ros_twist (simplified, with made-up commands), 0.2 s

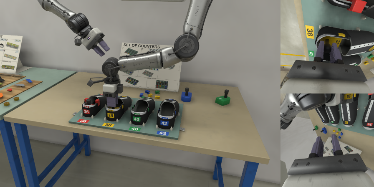R 160 -204 308, 0 70 -71, 0 -71 -70, 27. L 271 -125 94, 0 0 -100, -100 0 0, 20. Base. Camera 1134 217 538, -89 -22 -39, -24 97 2

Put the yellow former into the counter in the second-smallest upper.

right_twist: {linear: {x: 0.000, y: 0.000, z: 0.000}, angular: {x: 0.00, y: 0.00, z: 0.00}}
right_gripper: {position: 0.027}
left_twist: {linear: {x: 0.003, y: -0.002, z: -0.012}, angular: {x: 0.00, y: 0.00, z: 0.00}}
left_gripper: {position: 0.000}
cmd_vel: {linear: {x: 0.000, y: 0.000}, angular: {z: 0.00}}
